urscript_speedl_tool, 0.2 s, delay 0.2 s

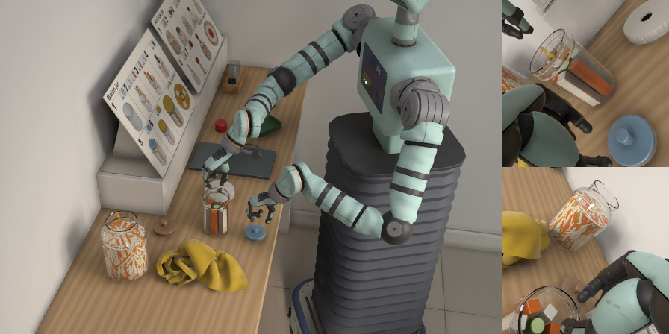R -80 1215 1480, 0 100 0, -93 0 -36, 12, tips 13 22 104, 12 57 106, 5 36 62. L 46 1306 1436, 0 100 0, 99 0 -16, 18, tips 13 -18 104, 13 -61 105, 5 -37 63. Base. Camera 1383, 1 61 79, 100 -2 0

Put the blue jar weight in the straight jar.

speedl(in_tool([0.000, 0.000, 0.000, 0.00, 0.00, 0.00]), a=5) # right
rq_move(216) # right
set_thumb([0.000, 0.000, 0.000]) # right
set_index([0.000, 0.000, 0.000]) # right
set_middle([0.000, 0.000, 0.000]) # right
speedl(in_tool([0.018, -0.012, 0.028, 0.00, 0.00, 0.00]), a=5) # left
rq_move(199) # left
set_thumb([0.000, 0.000, 0.000]) # left
set_index([0.000, 0.000, 0.000]) # left
set_middle([0.000, 0.000, 0.000]) # left
set_base([0.000, 0.000, 0.00])
